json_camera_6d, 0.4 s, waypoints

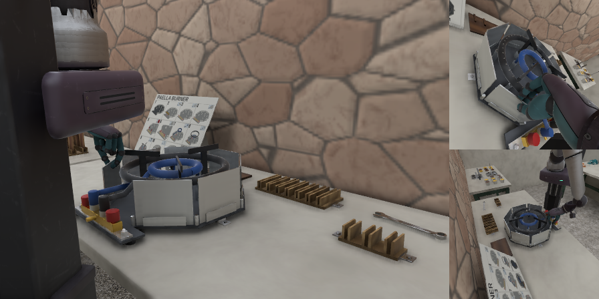R -315 38 1003, 9 98 18, 100 -9 0, 0, tips 15 39 125, 24 54 125, 6 53 126, -10 43 56, -22 42 51. Base. Camera 1189, -2 -98 -22
{"arm": {"position": [-0.315, 0.038, 1.003], "rotation": [-0.018, -0.176, 0.984, 0.996, -0.088, 0.002], "gripper": 0.000, "thumb": [0.015, 0.039, 0.125], "index": [0.024, 0.054, 0.125], "middle": [0.006, 0.053, 0.126], "ring": [-0.010, 0.043, 0.056], "little": [-0.022, 0.042, 0.051]}, "base": [0.000, 0.000, 0.000]}

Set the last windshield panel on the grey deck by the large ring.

{"arm": {"position": [-0.315, 0.039, 1.003], "rotation": [-0.018, -0.175, 0.984, 0.996, -0.087, 0.002], "gripper": 0.017, "thumb": [0.015, 0.031, 0.125], "index": [0.024, 0.063, 0.126], "middle": [0.006, 0.063, 0.126], "ring": [-0.010, 0.043, 0.060], "little": [-0.021, 0.040, 0.056]}, "base": [0.000, 0.000, 0.000]}
